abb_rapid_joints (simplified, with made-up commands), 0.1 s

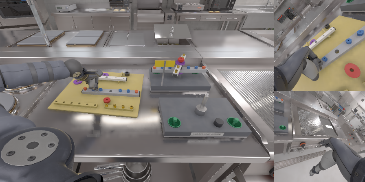R joints 126 69 -81 109 -88 98 -140, 455 -332 350, 0 0 -100, 100 0 0, 96, tips 15 -12 123, 21 106 124, 4 106 125, -13 107 122, -28 104 102. L joints 68 107 -83 107 64 -45 48, 397 608 39, 2 1 -100, -84 -54 -2, 0, tips 21 -44 80, 17 -47 124, 6 -44 75, -10 -40 66, -23 -38 59. Torso joints 679. Base. Head 41 39. Camera 111 52 501, 58 51 -63, 66 -75 0
T_ROB_R: MoveAbsJ [125.9,68.8,-81.1,108.6,-87.9,97.6,-140.1], v10, fine, tool0;
T_ROB_R: g_MoveTo 96.0;
T_ROB_R: Set_thumb [14.9,-12.0,123.1];
T_ROB_R: Set_index [21.1,105.6,124.2];
T_ROB_R: Set_middle [3.9,106.3,125.3];
T_ROB_R: Set_ring [-12.6,106.7,121.6];
T_ROB_R: Set_little [-28.1,104.4,102.2];
T_ROB_L: MoveAbsJ [67.7,106.9,-82.8,106.9,63.8,-44.7,47.9], v10, fine, tool0;
T_ROB_L: g_MoveTo 0.0;
T_ROB_L: Set_thumb [21.2,-43.7,80.3];
T_ROB_L: Set_index [17.4,-46.7,124.2];
T_ROB_L: Set_middle [5.9,-43.7,74.6];
T_ROB_L: Set_ring [-10.0,-39.8,65.9];
T_ROB_L: Set_little [-22.6,-38.4,59.4];
Set_torso [678.8];
Set_base [0.0,0.0,0.0];
Set_head [41.4,39.5];

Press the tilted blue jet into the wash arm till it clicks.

T_ROB_R: MoveAbsJ [126.0,68.1,-81.2,108.2,-87.9,97.7,-139.8], v30, fine, tool0;
T_ROB_L: MoveAbsJ [67.3,106.1,-83.1,106.2,64.6,-45.2,47.3], v100, fine, tool0;
T_ROB_L: Set_thumb [21.6,-44.3,80.6];
T_ROB_L: Set_index [16.9,-49.0,125.1];
T_ROB_L: Set_middle [5.8,-43.4,74.8];
T_ROB_L: Set_ring [-10.0,-39.5,66.5];
T_ROB_L: Set_little [-22.6,-38.4,59.3];
Set_torso [677.6];
